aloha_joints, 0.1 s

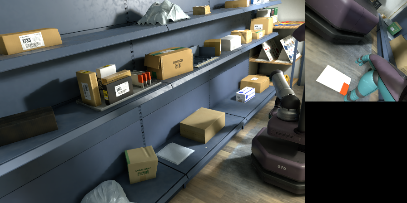R joints 58 76 -20 69 -144 -77 2, 248 -399 152, 3 0 -100, 6 100 0, 95, tips 15 -8 124, 24 102 125, 7 102 125, -9 40 66, -21 39 60. Torso joints 125. Base. Camera -312 1646 1258, 66 -65 -39, -73 -68 -10
[1.009, 1.323, -0.352, 1.207, -2.512, -1.348, 0.040, 0.99, 0.015, -0.008, 0.124, 0.024, 0.102, 0.125, 0.007, 0.102, 0.125, -0.009, 0.040, 0.066, -0.021, 0.039, 0.060, 0.125, 0.000, 0.000, 0.000]

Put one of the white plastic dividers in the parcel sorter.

[1.009, 1.329, -0.351, 1.202, -2.510, -1.346, 0.040, 0.98, 0.015, -0.008, 0.124, 0.024, 0.102, 0.125, 0.007, 0.101, 0.125, -0.010, 0.040, 0.066, -0.021, 0.039, 0.059, 0.103, 0.000, 0.000, 0.000]
